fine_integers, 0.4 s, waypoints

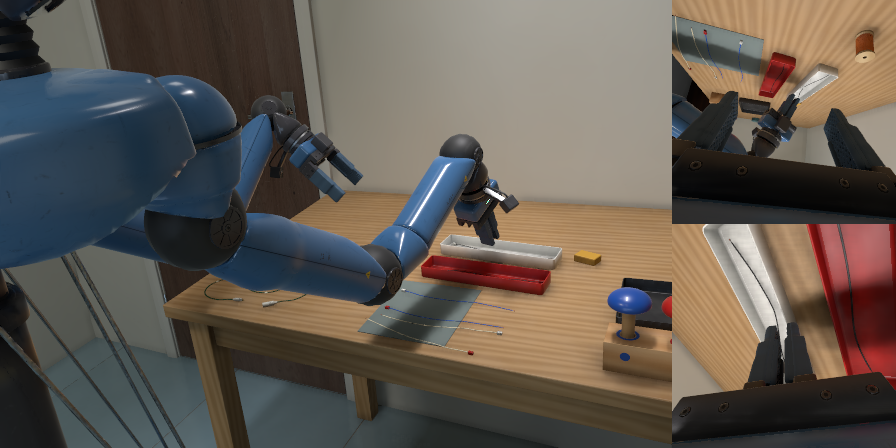R 777 -241 66, 43 -2 -90, -90 11 -43, 9. L 655 20 190, 19 -68 -71, 97 25 2, 94. Camera -345 -780 597, 71 60 -36, 60 -79 -12
77715,-24086,6622,-18505,20850,-4391,940,65547,2022,19022,15030,19292,-5971,9400

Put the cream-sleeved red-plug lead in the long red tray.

61687,-24442,5946,-18353,20290,-5105,972,65507,2010,19048,15029,19290,-5961,9400
